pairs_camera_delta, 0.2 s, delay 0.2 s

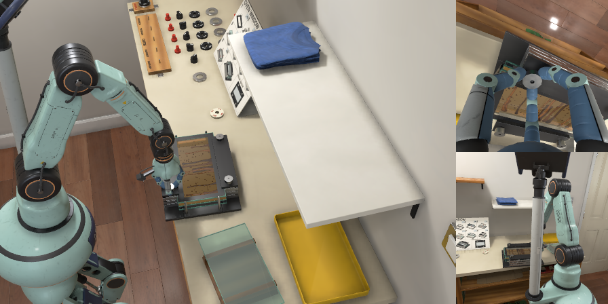R -191 115 1813, 3 67 74, -9 -73 67, 22, tips 0 -19 147, 17 10 146, -17 10 146. Base. Camera 1491, -3 -68 -73

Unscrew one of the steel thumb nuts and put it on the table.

position x=+1 y=+0 z=+0 rotation rx=-2.0 ry=-34.7 rz=-37.4 grip=-15 thumb thumb_x=+0 thumb_y=+18 thumb_z=-9 index index_x=-19 index_y=-11 index_z=-11 middle middle_x=+18 middle_y=-13 middle_z=-11 | base forward=+0 left=+0 turn_left=+0.0
